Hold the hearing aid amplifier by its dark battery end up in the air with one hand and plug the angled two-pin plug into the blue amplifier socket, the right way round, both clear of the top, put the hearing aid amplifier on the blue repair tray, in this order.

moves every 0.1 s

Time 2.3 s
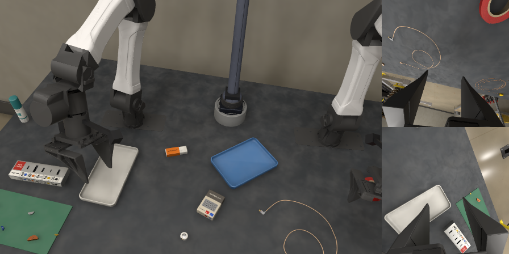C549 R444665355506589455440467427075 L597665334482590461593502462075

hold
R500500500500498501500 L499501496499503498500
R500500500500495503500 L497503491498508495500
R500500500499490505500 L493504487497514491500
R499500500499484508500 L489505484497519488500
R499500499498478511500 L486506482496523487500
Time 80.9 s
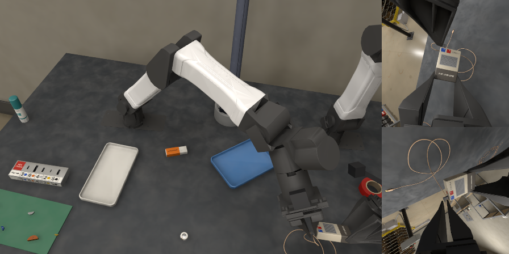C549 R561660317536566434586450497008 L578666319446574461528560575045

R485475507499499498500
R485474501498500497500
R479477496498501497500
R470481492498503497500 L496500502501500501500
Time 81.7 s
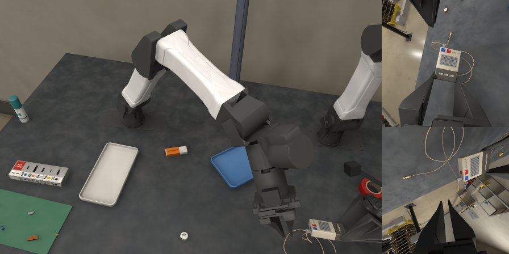C549 R545657314530567432586450489013 L574667321444575465530558575045

R452477488496506496500 L452527552525512500500
R453479490496506497505 L452526558526513498500
R455481492496505497500 L455523563527514497500
R459483494496505497505 L458520566527514495500
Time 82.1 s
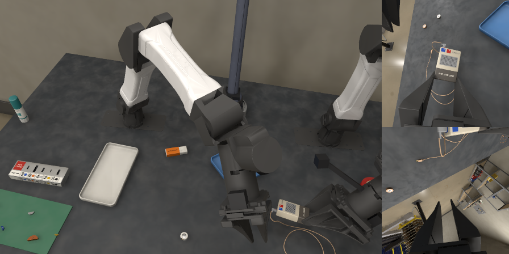C549 R530655311524567429584450481024 L559672334440579487543545578045

R463485496496504497500 L463517570527514493500
R467486498496503497505 L468515572527514491500
R473486499496502497500 L474512574526514490500
R477486500496502498500 L480511575526514488500
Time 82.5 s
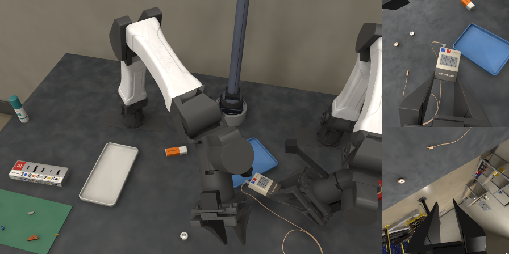C549 R519654310519567428583450475034 L547674352443582512558529576045

R482486500 L487511573524514487500
R486487501496500498500 L491511569522513486500
R490487501 L495516558518510487500
R494488501497499498500 L496520545513508489500
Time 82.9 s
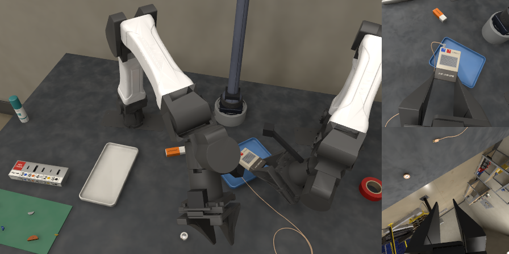C549 R514654309517566427582450473034 L541675371454582533572513569045

R497488501 L499524532510505491500
L501525521
L502521511
hold
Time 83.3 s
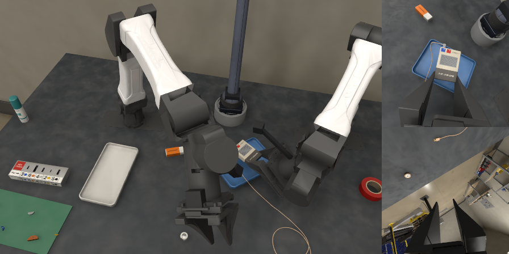C549 R514654309517566427582450473034 L541680379461582542576503565045

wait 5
L500505502
L500504501
L499503501
hold
